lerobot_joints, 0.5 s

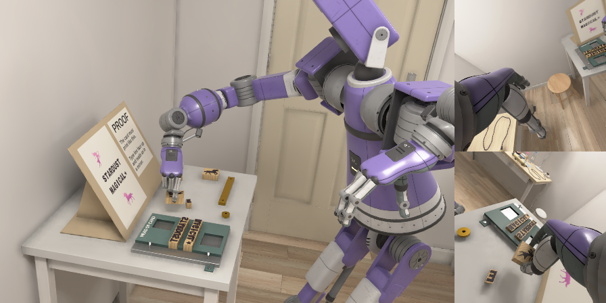R joints 69 60 -63 87 103 -59 -62, 472 -252 80, -1 0 -100, 26 97 -1, 26, tips 15 18 124, 15 73 125, 6 43 64, -10 41 57. L joints 109 122 -60 141 105 -71 13, 269 359 363, 0 0 -100, -98 17 0, 96, tips 15 12 123, 21 -106 124, 4 -106 125, -13 -107 122. Torso joints 476. Base. Camera 746 893 747, -32 -86 -40, -94 32 8
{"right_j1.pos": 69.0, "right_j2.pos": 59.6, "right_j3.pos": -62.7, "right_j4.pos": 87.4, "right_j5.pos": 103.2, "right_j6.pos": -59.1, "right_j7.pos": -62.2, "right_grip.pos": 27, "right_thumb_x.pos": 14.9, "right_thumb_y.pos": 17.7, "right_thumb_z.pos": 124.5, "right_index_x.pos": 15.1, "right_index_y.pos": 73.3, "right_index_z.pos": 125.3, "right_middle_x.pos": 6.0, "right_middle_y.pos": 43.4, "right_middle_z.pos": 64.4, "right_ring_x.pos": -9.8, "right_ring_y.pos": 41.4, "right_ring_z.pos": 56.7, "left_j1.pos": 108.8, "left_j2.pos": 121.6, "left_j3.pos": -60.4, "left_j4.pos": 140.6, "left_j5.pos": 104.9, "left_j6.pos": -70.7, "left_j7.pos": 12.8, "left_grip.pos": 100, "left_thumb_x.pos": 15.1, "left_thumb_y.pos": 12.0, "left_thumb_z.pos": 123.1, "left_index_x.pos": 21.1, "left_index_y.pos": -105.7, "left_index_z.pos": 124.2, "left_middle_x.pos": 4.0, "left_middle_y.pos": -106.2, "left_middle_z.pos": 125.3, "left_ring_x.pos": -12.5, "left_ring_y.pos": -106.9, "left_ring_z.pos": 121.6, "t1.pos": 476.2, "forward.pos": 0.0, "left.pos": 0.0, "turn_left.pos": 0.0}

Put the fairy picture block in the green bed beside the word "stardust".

{"right_j1.pos": 71.3, "right_j2.pos": 49.7, "right_j3.pos": -65.7, "right_j4.pos": 86.0, "right_j5.pos": 88.6, "right_j6.pos": -50.5, "right_j7.pos": -38.7, "right_grip.pos": 11, "right_thumb_x.pos": 16.0, "right_thumb_y.pos": 32.8, "right_thumb_z.pos": 122.1, "right_index_x.pos": 17.0, "right_index_y.pos": 58.9, "right_index_z.pos": 122.1, "right_middle_x.pos": 6.0, "right_middle_y.pos": 43.9, "right_middle_z.pos": 63.6, "right_ring_x.pos": -9.8, "right_ring_y.pos": 41.4, "right_ring_z.pos": 56.6, "left_j1.pos": 108.8, "left_j2.pos": 121.7, "left_j3.pos": -60.4, "left_j4.pos": 140.6, "left_j5.pos": 104.9, "left_j6.pos": -70.7, "left_j7.pos": 12.7, "left_grip.pos": 100, "left_thumb_x.pos": 15.0, "left_thumb_y.pos": 12.0, "left_thumb_z.pos": 123.1, "left_index_x.pos": 21.1, "left_index_y.pos": -105.6, "left_index_z.pos": 124.2, "left_middle_x.pos": 4.0, "left_middle_y.pos": -106.2, "left_middle_z.pos": 125.3, "left_ring_x.pos": -12.6, "left_ring_y.pos": -106.9, "left_ring_z.pos": 121.5, "t1.pos": 476.2, "forward.pos": 0.0, "left.pos": 0.0, "turn_left.pos": 0.0}
